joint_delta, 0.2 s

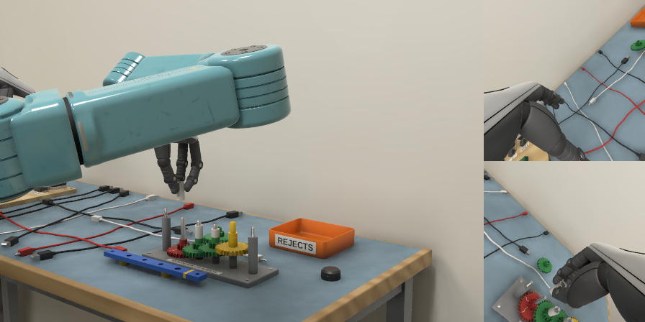R joints 114 31 -94 116 60 -84 87, 532 -81 138, 7 1 -100, 100 1 7, 4, tips 15 36 124, 24 53 126, 6 57 125. L joints 79 63 -33 129 72 -105 51, 459 292 206, 0 0 -100, -100 0 0, 96, tips 15 12 123, 21 -106 124, 4 -106 125. Torso joints 224. Base. Camera -269 -860 375, 77 61 -17, 62 -78 -1

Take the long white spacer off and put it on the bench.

R492436496441494502507496t501508498i498495498m500495497 L500499499500499500500500 B500500500
